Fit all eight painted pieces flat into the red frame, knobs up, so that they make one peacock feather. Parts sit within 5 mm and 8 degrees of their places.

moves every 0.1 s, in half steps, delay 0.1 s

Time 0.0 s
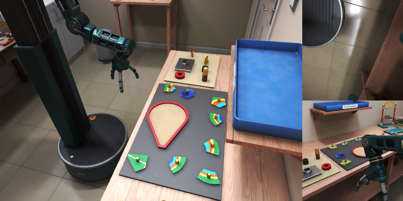C542 R448683502501600500584499446148t500416653i573542653m427542653e404599509

hold
R504490499499500496500t500506500i495497500m505497500
R512476498495502488500t500512500i490494500m510494500
R526458497492504481500t500511500i490494500m510494500
R541442497490506475500t500509500i491495500m509495500
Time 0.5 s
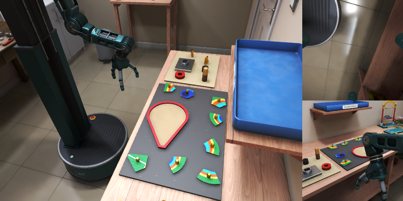C542 R450680502507600498583494445134t500425653i565538653m435538653e402600510

R562434493488508473500t500506500i491495500m509495500
R580436490488508473500t500505500i491495500m509495500
R595444486492510478500t500505500i491495500m509495500
R601458486496510483500t500507500i491495500m509495500
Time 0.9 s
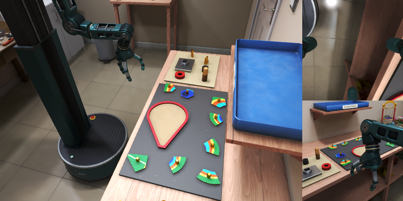C542 R464667500524596489577474442111t500433653i554531653m446531653e399600511

R593470487500510487500t500508500i490494500m510494500
R576482489501508492500t500508500i490494500m510494500
R548490492501506494500t500508500i490494500m510494500
R520496496t500508500i490494500m510494500
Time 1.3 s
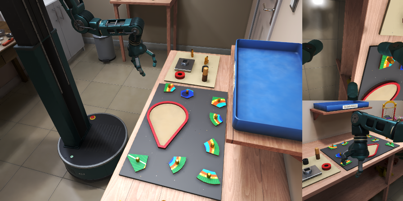C542 R482661497531594487571468437087t500443653i543525653m457525653e411597508

Rt500508500i489494500m511494500
Rt500509500i489494500m511494500
Rt500512500i489493500m511493500
Rt500512500i489493500m511493500
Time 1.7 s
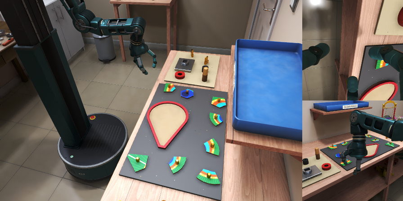C542 R484661497532594487570467437061t500454653i530517653m470517653e413597508

Rt500513499i488493499m512493499
Rt500513499i494497499m506497499 B501500497
Rt500513500i495497500m505497500 B502500488
Rt500512500 B503500477
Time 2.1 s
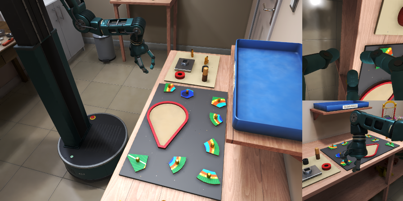C542 R484661497532594487570467436033t500470652i519511652m481511652e413597508

Rt500502499i494497498m506497498 B505500465
Rt500501500i499499500m501499500 B507500455
R500500497t500501500i498499499m502499499 B509500445
Rt500509498i491495496m509495496 B510499437
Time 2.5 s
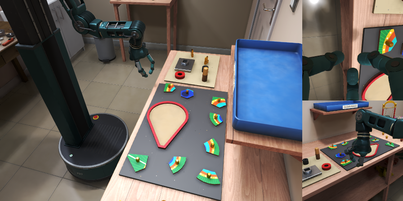C542 R483661484530594483563467429023t500476652i515509652m485509652e414597503

Rt500501500i501501500m499501500 B511499430
Rt500501500 B512499425
R499500498t500499501 B512499421
B513499418
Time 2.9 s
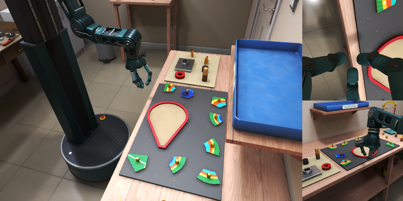C542 R478661460526594478547467418020t500480652i515509652m485509652e415597493

B513499416
B513499417
B513499418
R500500500 B512499422
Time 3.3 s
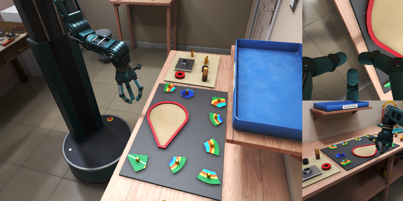C542 R466661434520594472526467409022t500481652i516509652m484509652e413597481

B512499426
B510499433
B510499441
B508499449
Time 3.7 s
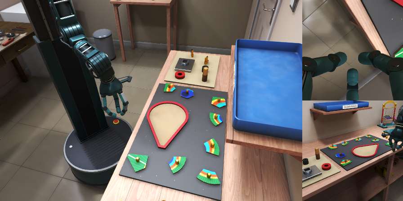C542 R452661414514594469507467406022t500481652i516509652m484509652e409597471

B507499458
R501500502 B504500469
B503500481
B502500491
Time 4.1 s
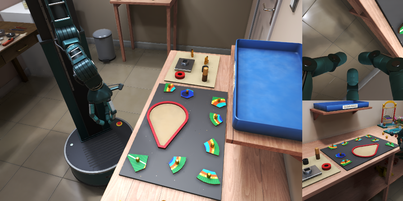C542 R442661404510594467497467406022t500481652i516509652m484509652e405597466

R503498503 B506500500
B515500508
B528500516
B540501522
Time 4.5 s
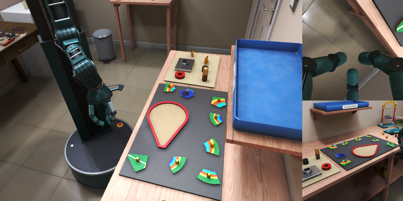C542 R444660402511594467497467406022t500481652i516509652m484509652e406597463

B551501528
R505506493501500502500 B559501531
B565502533
B568502535
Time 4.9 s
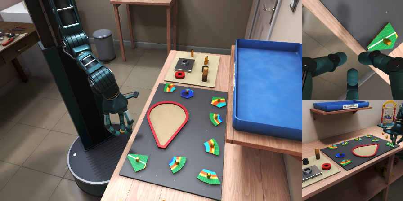C542 R463661388513594468504467406022t500481652i516509652m484509652e419597448

B569502535
B567502533
B563502533
B557502529
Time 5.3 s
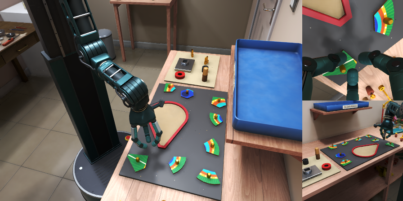C542 R489661372516594470514467406022t500481652i516509652m484509652e440597428

B549501524
B539501518
B527501513
R495496504 B514500508
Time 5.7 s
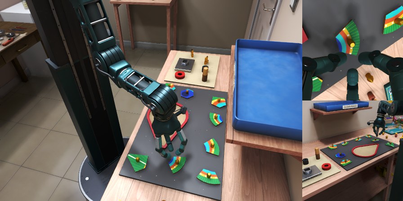C542 R508662363517594471520468407022t500481652i516509652m484509652e456597414

hold
hold
hold
hold
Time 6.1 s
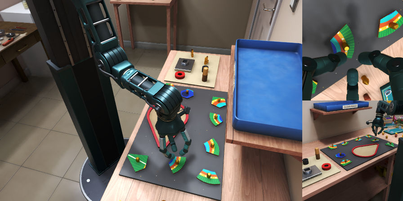C542 R510661363518594471521467408022t500481652i516509652m484509652e459597412

hold
hold
hold
hold
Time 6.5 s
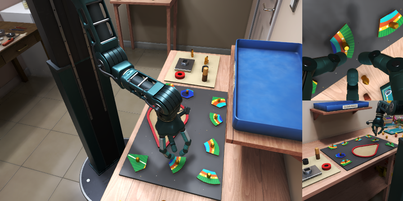C542 R510661362518594471521467408022t500481652i516509652m484509652e459597412

hold
R503500500502498506500
R504504499505496512500
R509508498507494518500
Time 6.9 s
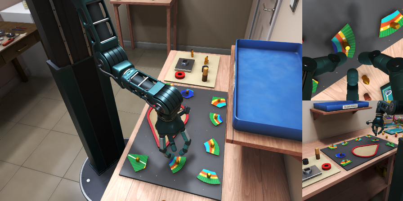C542 R510661363516595472522469408022t500481652i516509652m484509652e459596411

R509514498507492520500
R507518499507492520500
R506518501506494516500
R503514500505496512500
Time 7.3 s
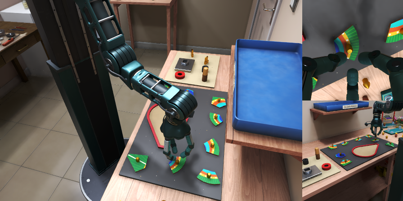C542 R511665363504597477531477408022t500481652i516509652m484509652e467593406

R503510500504498507500
hold
hold
hold
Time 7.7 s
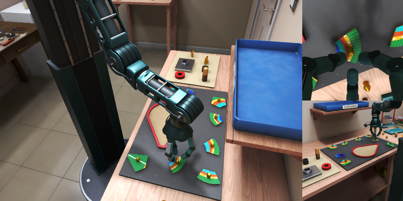C542 R511666363500598479533480408022t500481652i516509652m484509652e471590403

R498518501
R500536500
R500536500501500502500
R502526499t500502500i499499500m501499500
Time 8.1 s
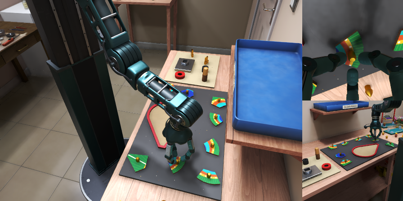C542 R511671363500598479533480408022t500481652i516509652m484509652e472590402

R502514499t500504500i497498500m503498500
R500508500t500504500
Rt500504500i496498500m503498500
Rt500504500i496498500m504498500
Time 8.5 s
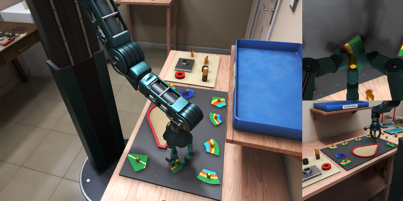C542 R511674363499598479533481408015t500485652i514508652m486508652e474588400

Rt500504500
Rt500501500i499500500m501500500
Rt500507497i491495495m509495495
Rt500514492i482490488m518490488
Rt500518489i477487484m523487484
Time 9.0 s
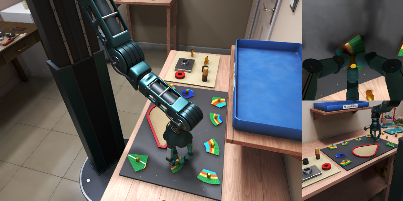C542 R511674363499598479533481408010t500488652i512507652m488507652e474588400

R500492500
R500482500
R500470500497500497500
R498462501495498494500
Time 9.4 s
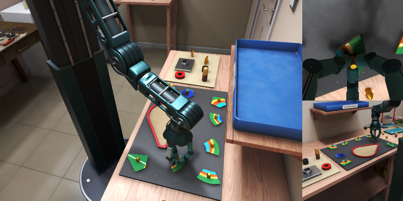C542 R511671363499598479533480408008t500489651i511506651m489506651e473589401

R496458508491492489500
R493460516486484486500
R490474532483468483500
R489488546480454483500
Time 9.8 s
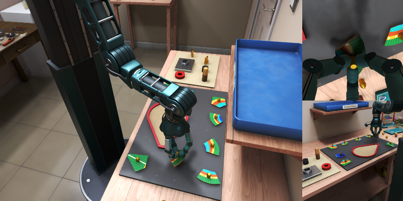C542 R511663364510596472538471412008t500489651i511506651m489506651e466594408

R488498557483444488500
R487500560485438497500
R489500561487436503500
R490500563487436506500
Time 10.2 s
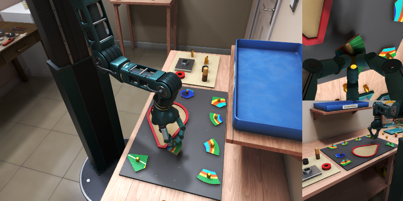C542 R509662376528591469567459438008t500489651i511506651m489506651e453599422

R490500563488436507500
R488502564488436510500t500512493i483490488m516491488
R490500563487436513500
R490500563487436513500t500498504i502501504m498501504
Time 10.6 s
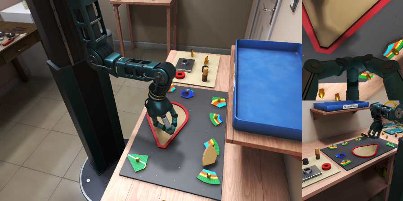C542 R507662389535590476589460478000t500493649i506503649m494503649e445601430

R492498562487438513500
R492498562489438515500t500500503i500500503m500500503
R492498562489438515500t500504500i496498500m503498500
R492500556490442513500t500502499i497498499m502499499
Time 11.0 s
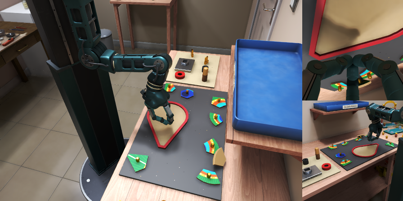C542 R505662402535592484592469524001t500491653i508505653m492505653e438601433

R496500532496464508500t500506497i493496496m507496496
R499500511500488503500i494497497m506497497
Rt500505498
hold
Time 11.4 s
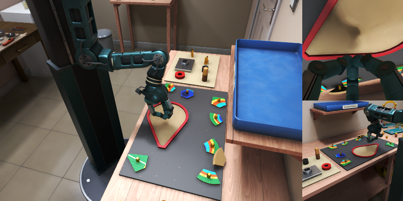C542 R504662409534593488586475544000t500493653i507504653m493504653e435601433

R503500497
R515500480502508493500t500501499i498499498m502499499
R531500459504518486500t500492499i506503499m494503499
R553502432508530475500t500488500i511507500m489506500
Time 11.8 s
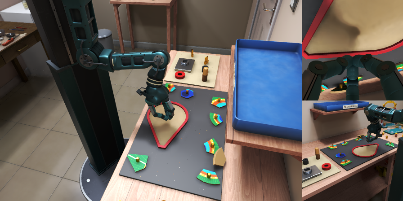C542 R506662406536593488587471540000t500492653i507504653m493504653e435601433

R568506412510538468500t500487500i511507500m489507500
R577508402512544464500
R580510399513548463500
R580514405514550460500
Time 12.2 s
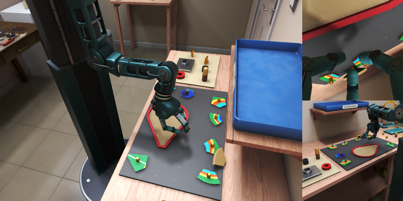C542 R521663388552584483586450513026t500478653i518511652m482511652e445601430

R576516413514550460500
R568518425511546463500
R560518437510542468500
R545516454509532474500
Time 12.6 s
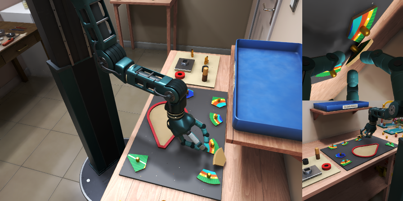C542 R536666370565570470568429481028t500478653i519511652m481511652e456599421

R533512470506522482500
R514508486502512490500
R505502496
hold
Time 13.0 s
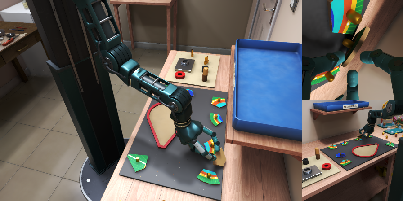C542 R542668364567564463556423469028t500478653i519511652m481511652e462597417

hold
R509508498500498500500
R518514493
R521516491
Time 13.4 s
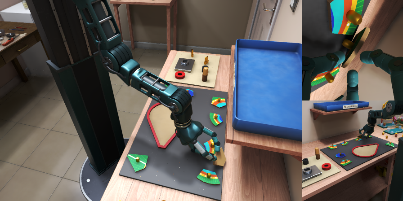C542 R543669364568563463556423469028t500478653i519511652m481511652e462597416

R516514492t500503500i498499500m502499500
R509510495t500505500i496497500m504498500
R504506499t500505500m504498500
R500504500t500505500i495497500m504497500
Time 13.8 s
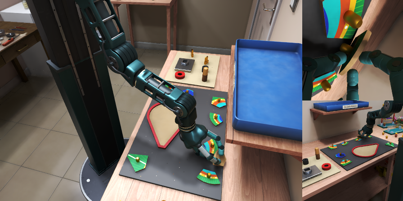C542 R546672363568564463556423470022t500481653i517510653m483510653e467595413

R500502500t500505500i495497500m504497500
Rt500505500i495497500m504497500
Rt500501500i499500500m505497500
Rt500503498i496497498m504498498
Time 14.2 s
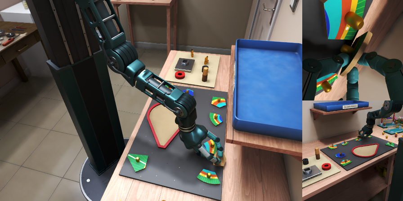C542 R546672363568564463556423470013t500486653i513507653m487508653e467595413

Rt500509495i488493493m510494493
R498500501t500515492i482489488m516491489
R496494501t500517491i482489488m516491489
R494486502i485491490m513492492
